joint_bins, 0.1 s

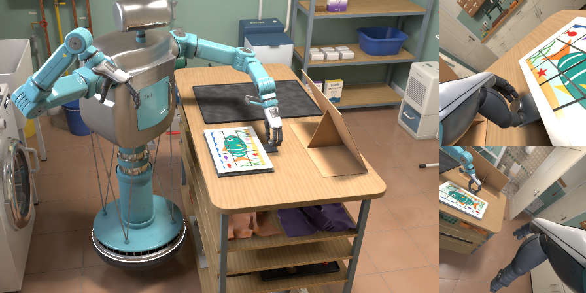R joints -2 92 65 113 110 -100 9, 360 -400 363, 0 0 -100, 92 38 0, 96, tips 15 -12 123, 21 106 124, 4 106 125. L joints 83 39 -78 85 66 -54 17, 625 165 39, -1 0 -100, -86 52 1, 35, tips 16 -21 125, 24 -72 125, 7 -72 125. Torso joints 239. Base. Camera 1395 -1398 1050, -47 72 -52, 83 56 2

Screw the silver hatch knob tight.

128 128 128 128 128 128 128 255 128 128 128 128 128 128 128 128 128 127 122 129 133 104 105 175 95 128 128 128 128 128 128 128 128 128 128 128 128 128
